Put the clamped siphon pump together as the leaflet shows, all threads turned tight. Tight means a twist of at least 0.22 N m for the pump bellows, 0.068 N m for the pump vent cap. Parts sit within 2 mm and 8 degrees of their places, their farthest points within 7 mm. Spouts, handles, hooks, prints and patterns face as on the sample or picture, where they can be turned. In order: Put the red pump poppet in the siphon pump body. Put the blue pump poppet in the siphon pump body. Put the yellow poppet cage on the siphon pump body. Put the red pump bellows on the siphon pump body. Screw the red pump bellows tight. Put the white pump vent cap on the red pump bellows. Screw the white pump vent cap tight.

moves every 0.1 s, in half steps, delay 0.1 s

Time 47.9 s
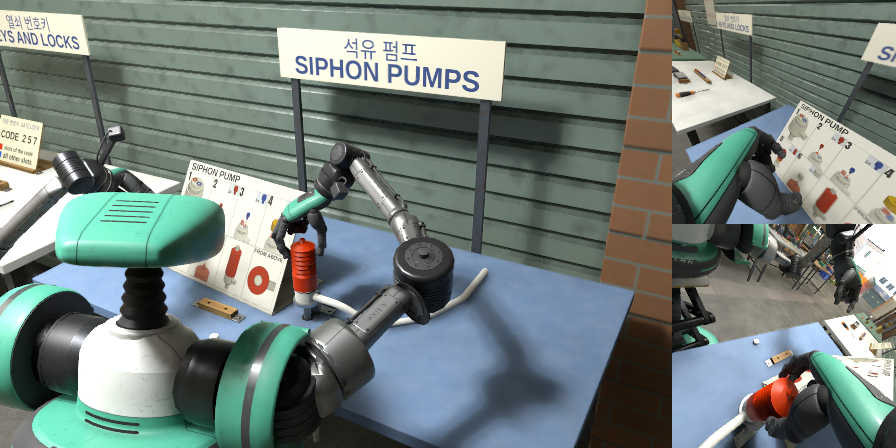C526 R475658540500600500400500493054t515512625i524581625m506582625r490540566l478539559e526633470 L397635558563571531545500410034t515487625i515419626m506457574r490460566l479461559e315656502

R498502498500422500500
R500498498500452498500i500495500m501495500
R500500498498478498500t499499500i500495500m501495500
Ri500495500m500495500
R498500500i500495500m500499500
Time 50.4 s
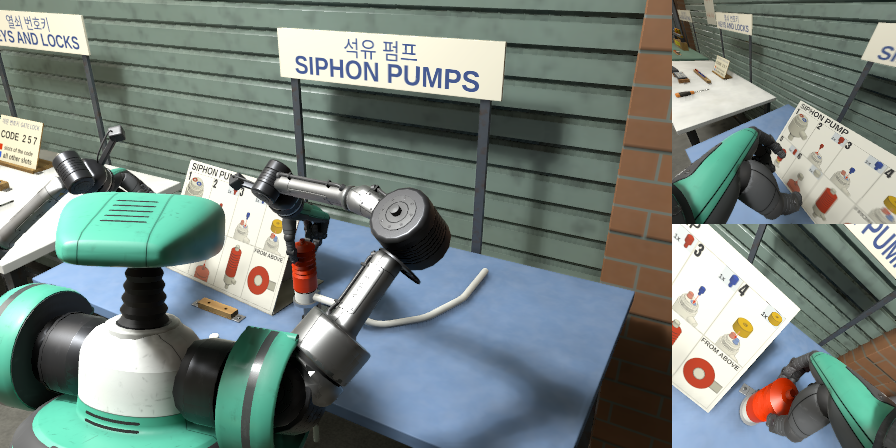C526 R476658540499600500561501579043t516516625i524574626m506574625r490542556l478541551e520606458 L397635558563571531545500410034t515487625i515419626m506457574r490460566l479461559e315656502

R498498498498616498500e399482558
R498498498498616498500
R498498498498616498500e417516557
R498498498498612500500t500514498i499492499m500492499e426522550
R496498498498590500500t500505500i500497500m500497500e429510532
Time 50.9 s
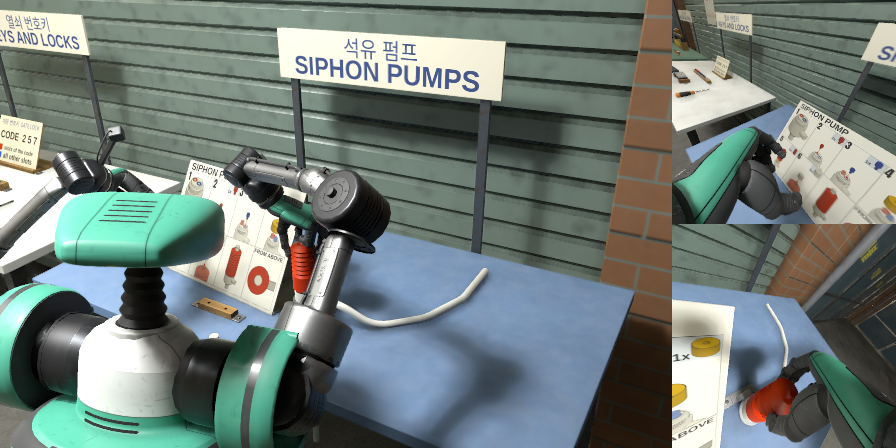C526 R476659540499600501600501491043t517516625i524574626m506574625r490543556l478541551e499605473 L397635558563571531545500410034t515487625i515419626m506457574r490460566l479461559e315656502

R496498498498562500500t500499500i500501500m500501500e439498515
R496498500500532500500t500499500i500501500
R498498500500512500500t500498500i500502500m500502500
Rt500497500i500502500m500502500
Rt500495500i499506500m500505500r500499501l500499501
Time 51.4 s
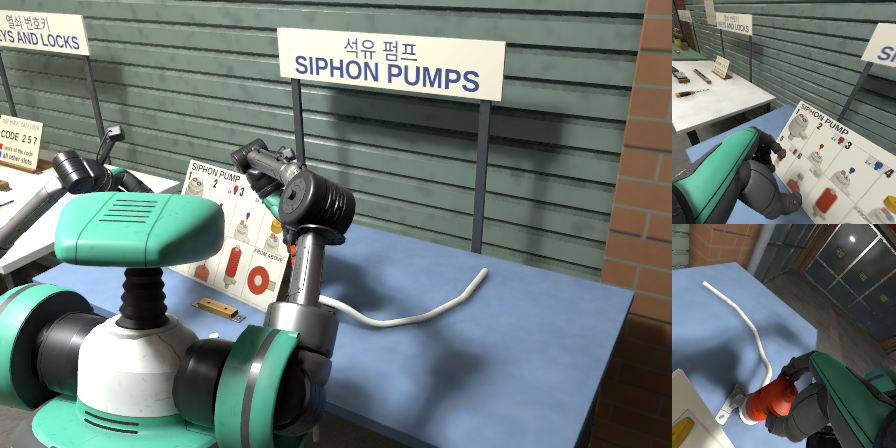C526 R475658540500600500583500445047t517514625i524577626m506577626r490543556l478541551e487606477 L397635558563571531545500410034t515487625i515419626m506457574r490460566l479461559e315656502

Rt499497499i499506499m500505499r500499502l501498503
Rt499499499i500503499m500503499r500498506l500498505
R500500498500486500500t499501500r500499504
R500500498500464500500t499501500r500497504
R502498498500434500500r500498503l501500502e527468466
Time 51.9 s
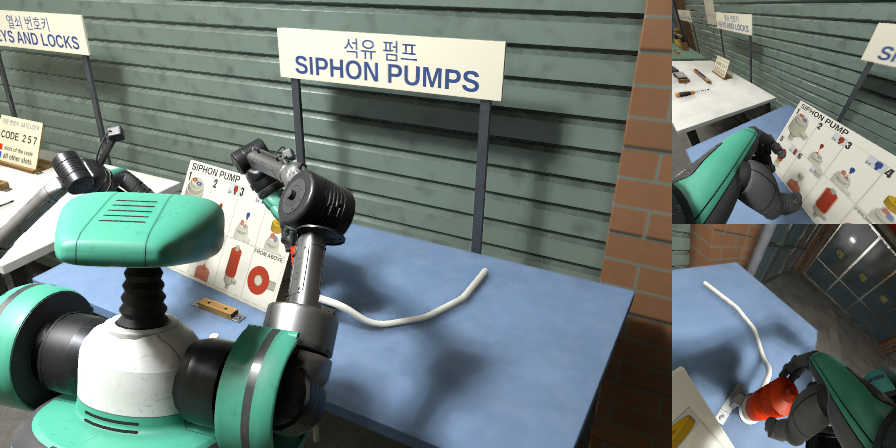C526 R475659540500600500587500450055t516511624i524582625m506581625r490541561l478539556e489604476 L397635558563571531545500410034t515487625i515419626m506457574r490460566l479461559e315656502

R502498500500406500500r500499503e556472458
R500498498500390500500r500500502l501500502
R500500500500386500500r500500502l500500502
R500500500500386500500r500500502e600512450
R500498500500386502500l500500502
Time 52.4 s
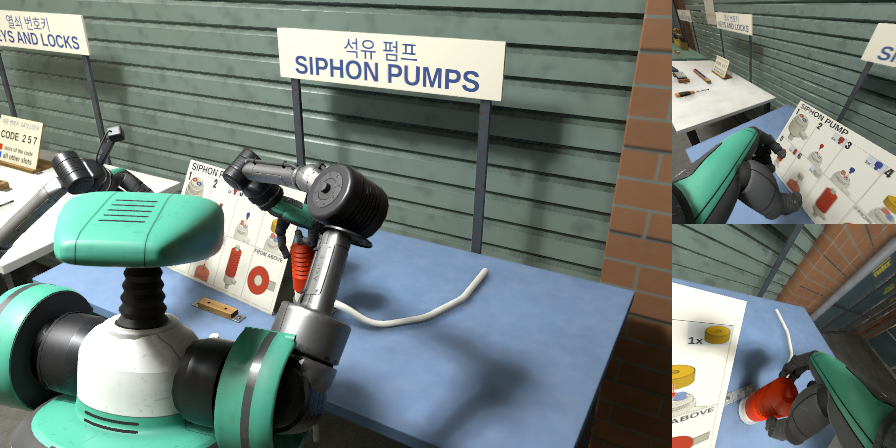C526 R475659540500600500597500523054t515512624i524581625m506581625r490539564l479539558e502600467 L397635558563571531544500410034t515487625i515419626m506457574r490460566l479461559e315656502

R500500498500386502500r500501501
R500498498500386500500
R500500498500386500500e586550451
R500500500500386502500
R500500500500386502500
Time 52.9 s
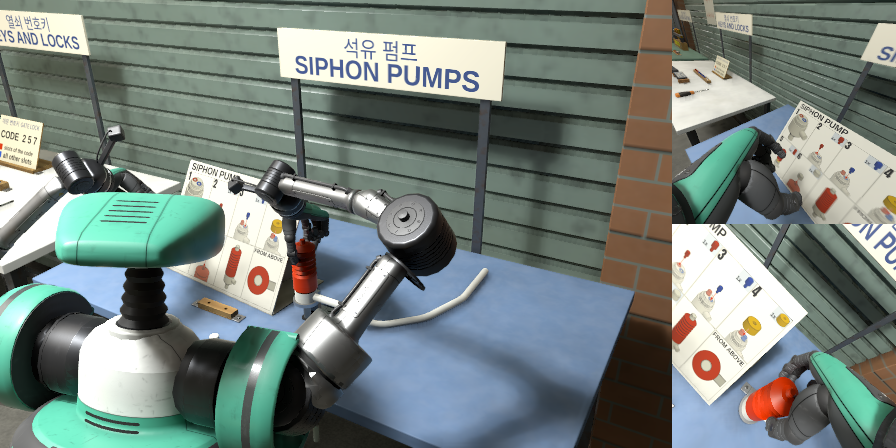C526 R475658540501600499533500594054t515512624i524581625m506581625r490540566l479539560e526609454 L397635558563571531544500410034t515487625i515419626m506457574r490460566l479461559e315656502

R502502500500386502500e547566486
R502502500500386502500
R500500502498386502500
R500502500498386502500
R498500500498386502500e479540558
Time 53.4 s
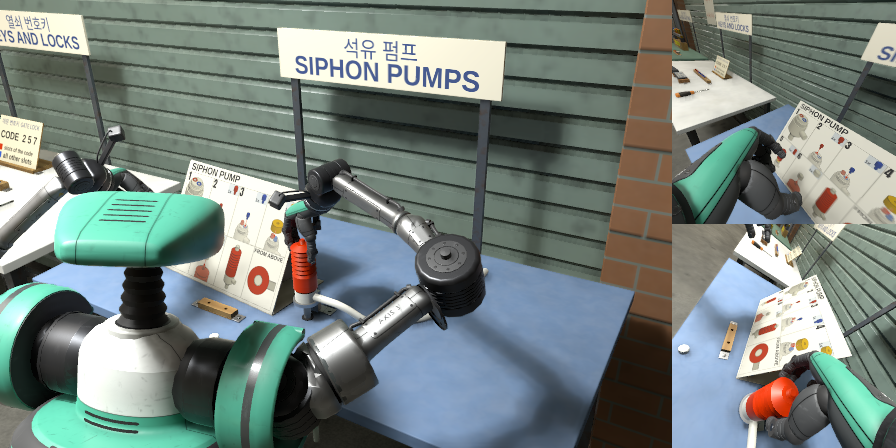C526 R475658540502600500439501579054t515512624i524581625m506581625r490540566l479539560e536625453 L397635558563571531545500410034t515487625i515419626m506457574r490460566l479461559e315656502

R498502500498384502500
R496500500498384502500e443520580
R498500500498384502500
R498500500500384502500t500501500i500499500e413504583
R498500500500400500500t500505500i500495500m500496500
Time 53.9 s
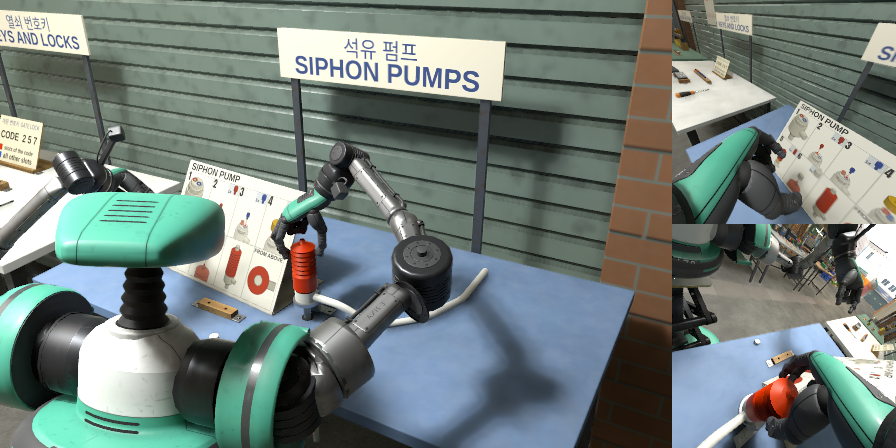C526 R475658540500600501400500492054t515512624i524581625m506581625r490540566l479539560e526632471 L397635558563571531545500411034t515487625i515419626m506457574r490460566l479461559e315656502

R498500498498424498500e426488550
R498498498498456498500t500505500i500495500m500496500
Rt500499500i500495500m500496500
R500500498500510498500m500496500
R500500498500536498500i500499500m501496500
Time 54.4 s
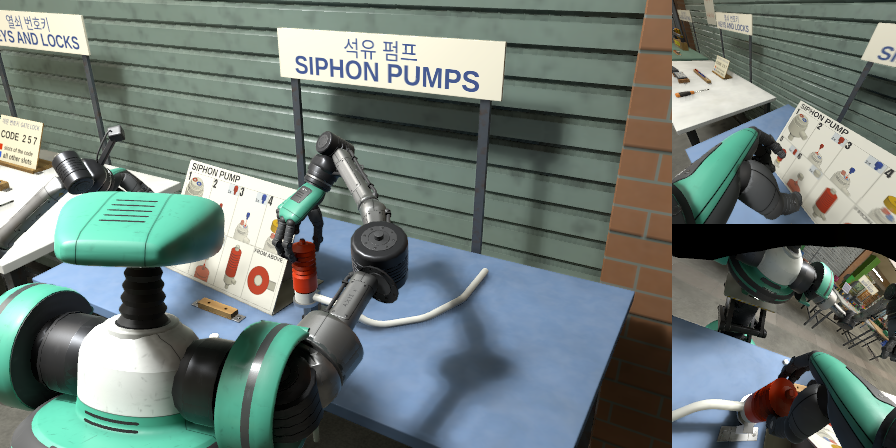C526 R475658540499600500420500440047t516514624i524576625m506577625r490540566l479539560e512631481 L397635558563571531545500410034t515487625i515419626m506457574r490460566l479461559e315656502

R500500500500566498500i500501500m501496500
R502500500500592500500t500501500m500501500e577496440
R502500500500610500500t500508500i499497500m500498500r500500499l500500499
R502498498500616500500t501515498i499493499m499495498r500500497l500500497e578482412
R502498498500616502500t501519497i499491499m500491498l501500497
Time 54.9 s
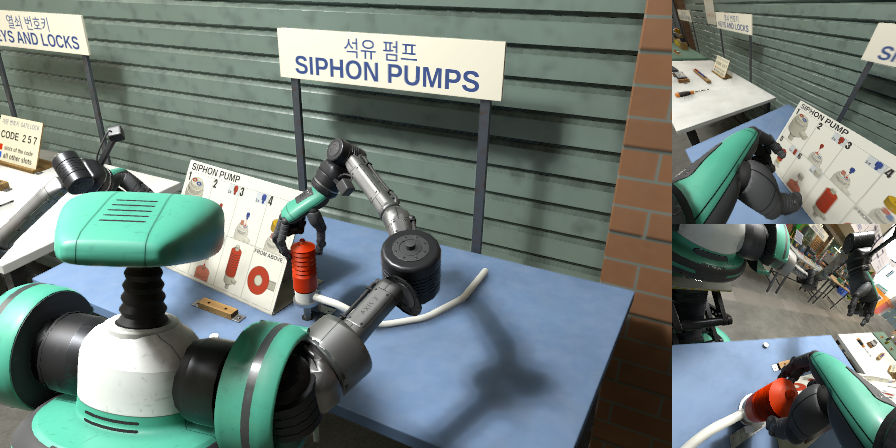C526 R475659540501600500400501495046t515514624i524575625m506575625r490540566l479539560e526631470 L397635558563571531544500410034t515487625i515419626m506457574r490460566l479461559e315656502

R500498498502616502500t502517497r500500497e545466419
R500498498502616500500t502517497i499489498m500490497r500500497l501501497
R500498498502616500500e507444444
R500498498500616500500r500500497
R500498498500616500500r500500497l500500498
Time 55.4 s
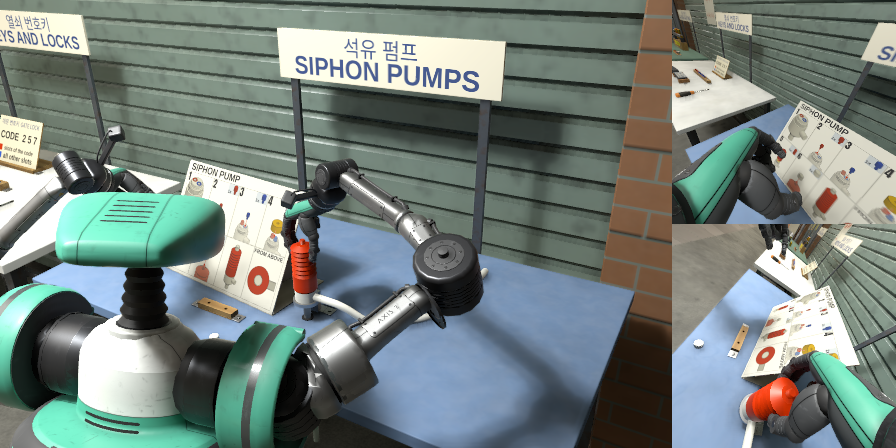C526 R475659540500600499442501582043t514516624i524575625m506575625r491540561l479540555e536622452 L397635558563571531545500410034t515487625i515419626m506457574r490460566l479461559e315656502

R500498498500616498500
R500498498500616498500t503517497r500501497l500500498
R500498498500616498500
R500498498500616498500e429468558
R500498498500616496500r499501499l500501499
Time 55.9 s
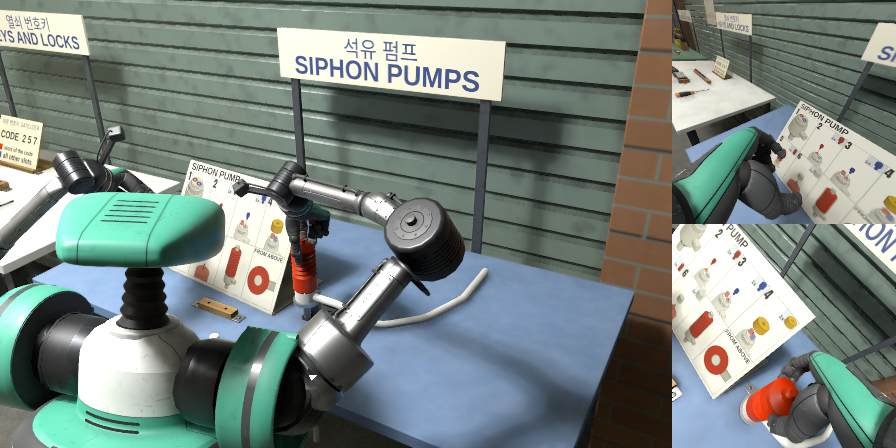C526 R475659540499600499537501593043t515516624i524575625m506574625r491541557l479540553e525607454 L397635558563571531545500410034t515487625i515419626m506457574r490460566l479461559e315656502

R498498498500616498500
R498498498498618498500e403482560
R498498498498618498500r500502499l500501499
R498498498498616498500e409504555
R498498500498616498500t501516497i499490498m500491498
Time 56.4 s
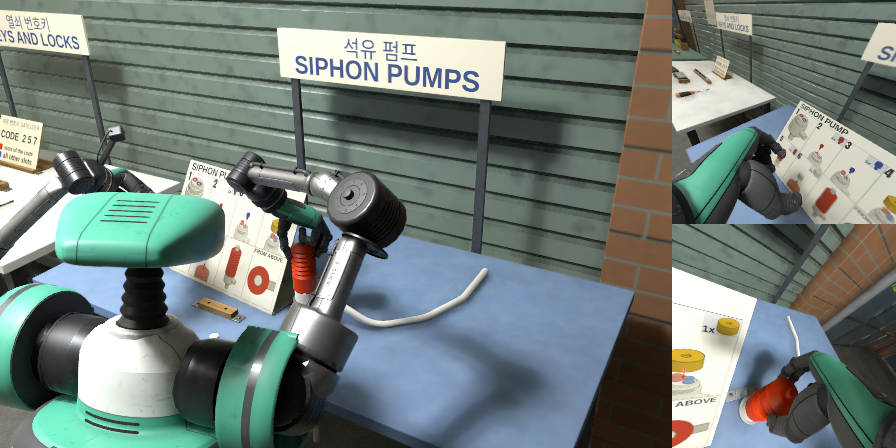C526 R476659540499600500598501519043t515516624i524574625m506574625r490542556l478541552e504604469 L397635558563571531545500410034t515487625i515419626m506457574r490460566l479461559e315656502

R498498500498600498500t500508499i499495499m500496499r500499500e429516538
R498498500498576498500t501500500i500501500m499500500l500499501e436506523
R498498500500546498500t501499500m500501500e453494506
R498498500t501498500i500502500m500501500
Rt500498500i500502500m500502500
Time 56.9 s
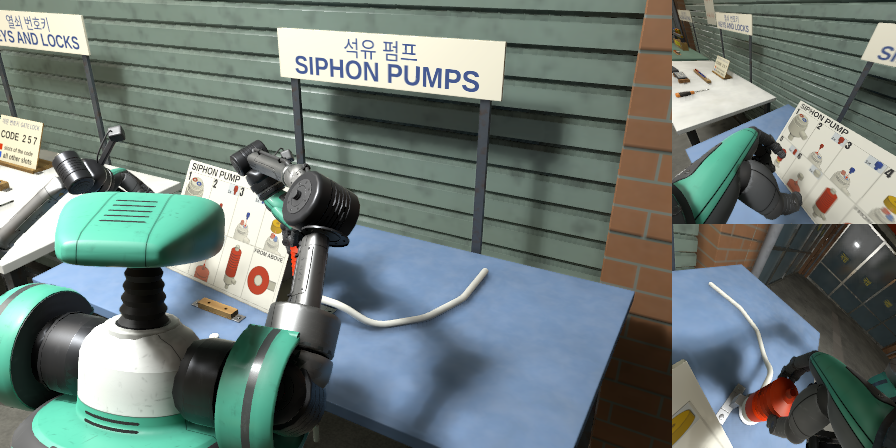C526 R475659540500600500585500447046t515515624i524576625m506576625r490542556l478541551e488606477 L397635558563571531545500410034t515487625i515419626m506457574r490460566l479461559e315656502

Rt500497500i500503500m500503500
Ri500503500m500504499
Ri500503500m500503500r500499502l501500502
R500498498500484500500m500502500r500499504
R500498498500460500500l501499505
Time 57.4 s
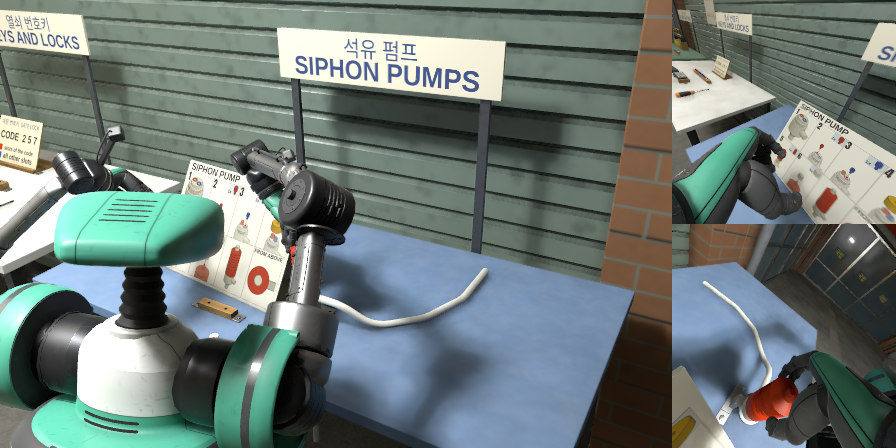C526 R475659540500600500584500445053t515512624i524580625m506580625r490541557l478541552e487606477 L397635558563571531545500410034t515487625i515419626m506457574r490460566l479461559e315656502

R502498498500430500500r500499506
R500500498500406502500l500500503
R500500498500390502500r500500504l500500502e578480450
R500498500502386500500r500500502l500500502
R500498500502386500500t500501500r500500502e602514452
